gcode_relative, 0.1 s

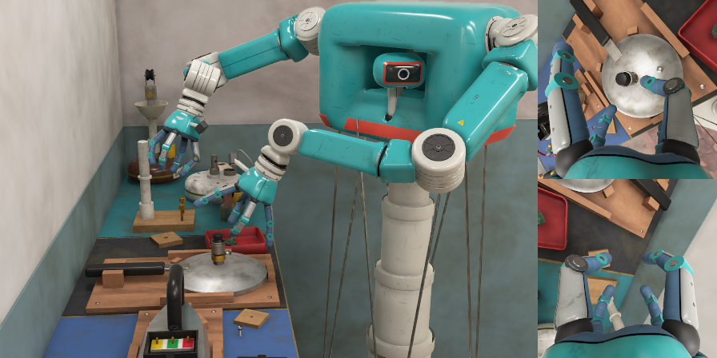R 478 -318 199, 45 -4 -89, 46 -84 27, 60, tips 0 -37 123, 37 0 123, 0 37 123, -36 0 123. L 493 -77 127, 41 -34 -85, -61 -79 2, 51, tips 0 32 124, 85 0 117, 0 -32 123, -84 0 118. Base. Camera 1342 927 617, -66 -70 -29, -73 69 0

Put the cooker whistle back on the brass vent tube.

T1 G91 G1 X0.0 Y0.0 Z0.0 A0.0 B0.0 C0.0 S60.5
T2 G91 G1 X-4.0 Y11.4 Z13.2 A0.0 B0.0 C0.0 S59.5
T2 M100 (index) 2.5 0.0 -2.2
T2 M100 (ring) -1.7 0.0 -1.8
